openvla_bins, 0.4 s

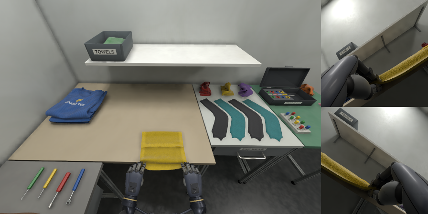R 120 307 641, -12 -27 96, -6 -96 -28, 0, tips 15 42 125, 21 53 126, 4 50 125, -13 47 121, -28 49 109. L -90 305 644, 16 -26 95, -8 96 28, 0, tips 15 -39 125, 22 -51 126, 5 -49 125, -13 -47 122, -28 -49 110. Base. Head 0 43. Camera 665, 0 -73 -68

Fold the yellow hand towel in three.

128 128 128 128 128 128 0 128 128 128 128 128 128 128 128 128 128 128 128 128 128 128 128 128 128 128 128 128 0 128 128 128 128 128 128 128 128 128 128 128 128 128 128 128 128 128 128 128 128
